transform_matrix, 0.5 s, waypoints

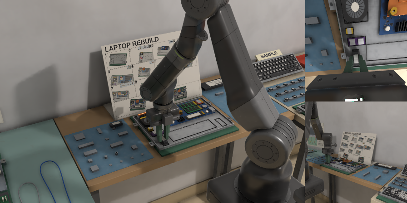R 423 146 31, -3 1 -100, -1 -100 -1, 17. Base. Camera -507 653 835, 76 -38 -52, -45 -89 -1
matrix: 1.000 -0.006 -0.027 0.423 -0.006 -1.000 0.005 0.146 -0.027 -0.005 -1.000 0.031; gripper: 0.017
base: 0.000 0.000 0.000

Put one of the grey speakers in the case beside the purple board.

matrix: 1.000 -0.006 -0.027 0.422 -0.006 -1.000 0.003 0.145 -0.027 -0.003 -1.000 0.027; gripper: 0.032
